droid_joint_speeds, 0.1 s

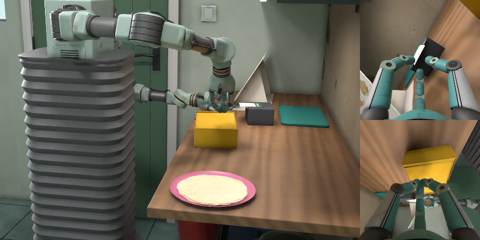R joints 93 35 -107 84 -87 66 58, 571 -129 151, 4 40 -91, -82 53 20, 0, tips 0 -6 147, 7 5 148, -7 4 147. L joints 2 25 -13 93 -54 1 138, 589 260 71, 97 -24 0, -21 -84 -50, 26, tips 0 21 146, 18 -10 146, -18 -11 146. Torso joints 428. Base. Camera 639 -1704 558, -13 95 -28, 99 14 2

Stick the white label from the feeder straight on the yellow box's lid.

[0.00, 0.00, 0.00, 0.01, 0.00, 0.00, 0.01, 1.00, 0.000, 0.000, 0.000, 0.000, 0.000, 0.000, 0.000, 0.000, 0.000, 0.22, -0.07, -0.07, -0.23, 0.02, 0.03, -0.06, 0.83, 0.000, 0.000, 0.000, -0.019, 0.012, -0.009, 0.020, 0.012, -0.007, 0.000, 0.000, 0.000, 0.00]
